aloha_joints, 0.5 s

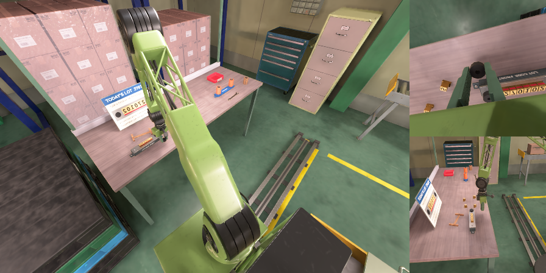R joints 8 52 117 0 11 -18, 759 -97 48, 0 0 -100, -17 99 0, 28. Torso joints 816. Base. Camera 2 145 886, 53 -42 -73, -62 -78 0
[0.138, 0.910, 2.043, 0.003, 0.185, -0.311, 0.27, 0.816, 0.000, 0.000, 0.000]

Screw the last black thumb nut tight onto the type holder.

[0.048, 0.887, 2.015, -0.003, 0.235, -0.576, 0.17, 0.816, 0.000, 0.000, 0.001]
